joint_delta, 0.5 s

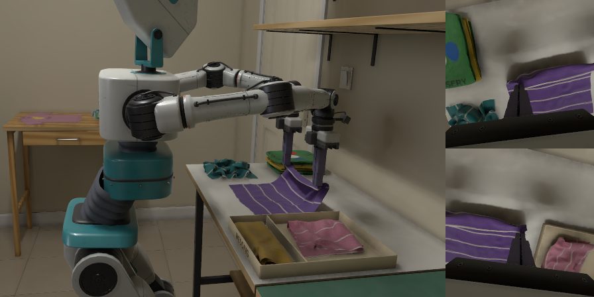R joints 101 10 -105 56 -74 85 -140, 586 -86 100, 0 0 -100, 6 -100 0, 1. L joints 103 22 -107 66 105 -83 41, 579 157 99, 1 0 -100, -2 -100 0, 2. Torso joints 303. Base. Camera -40 -1312 513, 24 94 -23, 97 -24 5

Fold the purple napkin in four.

R497513521526561584516499 L496509519512563404505498 B500500500
